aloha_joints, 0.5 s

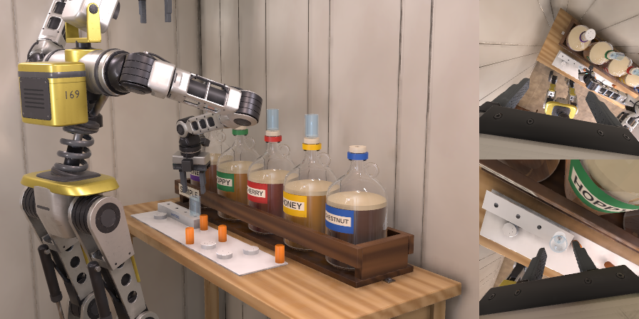R joints 67 37 -101 114 53 -71 62, 365 -96 129, 16 7 -99, 39 -92 -1, 51. L joints 150 12 -126 57 -33 110 -144, 427 123 671, 0 0 -100, 0 -100 0, 110. Torso joints 461. Base. Camera -1051 -1481 589, 75 63 -18, 64 -77 -1
[2.623, 0.205, -2.205, 0.987, -0.568, 1.926, -2.522, 1.00, 1.167, 0.639, -1.759, 1.988, 0.933, -1.239, 1.086, 0.46, 0.461, 0.000, 0.000, 0.000]

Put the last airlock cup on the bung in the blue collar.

[2.624, 0.205, -2.204, 0.988, -0.568, 1.925, -2.522, 1.00, 1.080, 0.585, -1.785, 1.844, 0.864, -1.151, 1.053, 0.46, 0.461, 0.000, 0.000, 0.000]
